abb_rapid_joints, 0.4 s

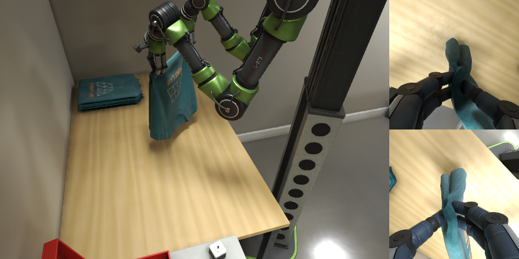R joints -20 8 135 -22 -106 -159, 458 -125 1218, 1 0 -100, -97 24 0, 2, tips 0 -15 145, 12 4 146, -12 5 147. L joints -12 13 127 18 -101 161, 504 98 1218, 3 0 -100, 76 -65 2, 2, tips 0 15 144, 12 -5 146, -12 -4 146. Torso joints 817. Base. Camera 149 972 1716, 18 -75 -64, -97 -24 1
T_ROB_R: MoveAbsJ [-20.2,7.5,135.1,-22.2,-106.2,-158.9], vmax, fine, tool0;
T_ROB_R: g_MoveTo 2.0;
T_ROB_R: Set_thumb [0.0,-14.7,144.8];
T_ROB_R: Set_index [11.5,3.8,146.4];
T_ROB_R: Set_middle [-11.5,5.1,146.7];
T_ROB_L: MoveAbsJ [-11.9,12.8,127.3,18.2,-101.5,160.9], vmax, fine, tool0;
T_ROB_L: g_MoveTo 2.5;
T_ROB_L: Set_thumb [0.0,14.7,144.0];
T_ROB_L: Set_index [11.5,-5.3,145.9];
T_ROB_L: Set_middle [-11.5,-4.3,146.0];
Set_torso [817.4];
Set_base [0.0,0.0,0.0];

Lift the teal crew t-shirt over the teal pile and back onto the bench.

T_ROB_R: MoveAbsJ [-12.8,4.9,138.5,-16.4,-105.2,-164.6], vmax, fine, tool0;
T_ROB_R: g_MoveTo 0.0;
T_ROB_R: Set_thumb [0.0,18.9,124.7];
T_ROB_R: Set_index [11.5,-21.5,131.1];
T_ROB_R: Set_middle [-11.5,-21.4,131.1];
T_ROB_L: MoveAbsJ [-19.0,9.8,131.5,14.3,-101.2,164.4], vmax, fine, tool0;
T_ROB_L: g_MoveTo 0.0;
T_ROB_L: Set_thumb [0.0,-16.2,126.1];
T_ROB_L: Set_index [11.5,19.7,131.3];
T_ROB_L: Set_middle [-11.5,20.3,131.2];
Set_base [-0.1,-0.2,0.0];
